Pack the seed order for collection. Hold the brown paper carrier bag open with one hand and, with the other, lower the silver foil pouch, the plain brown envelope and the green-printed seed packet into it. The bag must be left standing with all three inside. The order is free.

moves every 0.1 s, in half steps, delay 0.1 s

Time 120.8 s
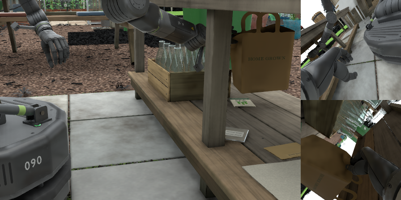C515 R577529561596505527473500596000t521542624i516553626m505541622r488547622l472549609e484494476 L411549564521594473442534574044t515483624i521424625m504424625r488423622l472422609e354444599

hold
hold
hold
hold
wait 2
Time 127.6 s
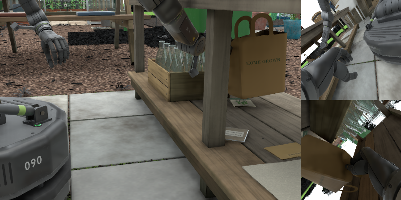C515 R573534561596507528472501596000t523542624i516552626m505541622r488547622l472549609e500485468 L411549564521594473442534574044t515483624i521424625m504424625r488423622l472422609e354444599

R455502477
R438500469
R428496464
R424490464
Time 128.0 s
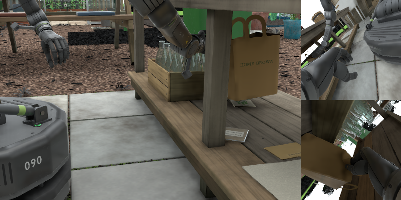C515 R565535557596507528472501596000t523542624i516552626m505541622r488547622l472549609e496488460 L411549564521594473442534574044t515483624i521424625m504424625r488423622l472422609e354444599

R426486466e463518440
R426486464e466514443
R432488467
R439490473
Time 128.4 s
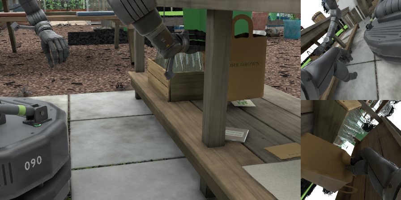C515 R550534550596507528472501596000t520540625i516552626m505541622r488547622l472549609e489493446 L411549564521594473442534574044t515483624i521424625m504424625r488423622l472422609e354444599

R458490481
hold
R496496496
hold
